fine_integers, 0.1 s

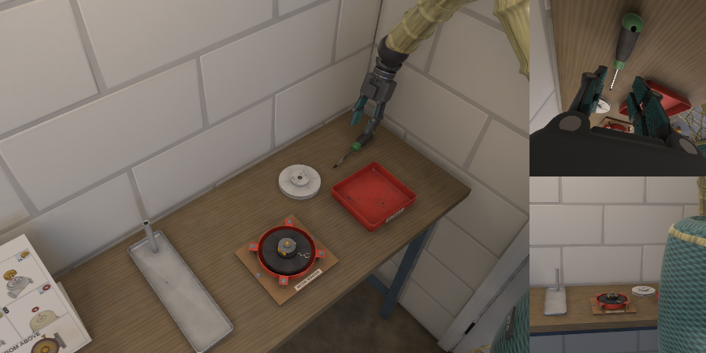R 628 -551 106, 11 36 -93, -95 31 1, 44. Base. Camera 462 503 1042, 28 -59 -76, -91 -42 0
62753,-55120,10626,-16455,22800,3342,4372,0,0,0

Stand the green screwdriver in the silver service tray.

61979,-55398,10072,-16892,22750,3202,4373,-4,0,-1
